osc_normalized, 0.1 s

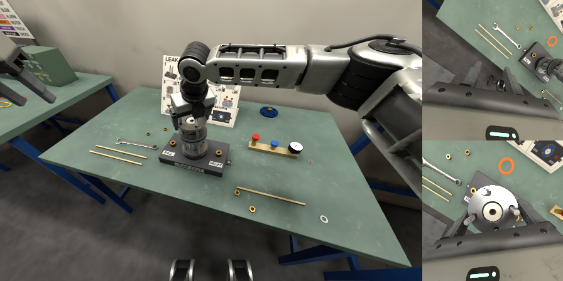R 497 64 986, 30 16 -94, 48 -88 0, 99. L 405 392 1122, 27 5 -96, 19 -98 0, 49. Base. Head 0 46. Camera 121 0 1279, 70 0 -72, 0 -100 0

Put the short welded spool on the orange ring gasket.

[0.000, 0.000, 0.000, 0.000, 0.000, 0.000, -0.62, 0.000, 0.000, 0.000, 0.000, 0.000, 0.000, 0.12, 0.000, 0.000, 0.000, 0.000, 0.000]
